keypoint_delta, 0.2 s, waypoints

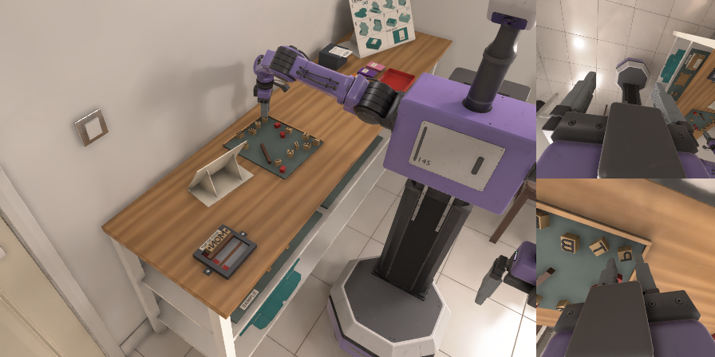R -12 972 1376, 0 100 0, 14 0 99, 32. L 380 563 279, 0 100 0, -82 0 57, 94. Base. Camera 1033, 0 71 71, 100 0 0

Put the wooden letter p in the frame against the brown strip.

R499510500500501500499501500 L500500500 B500500500
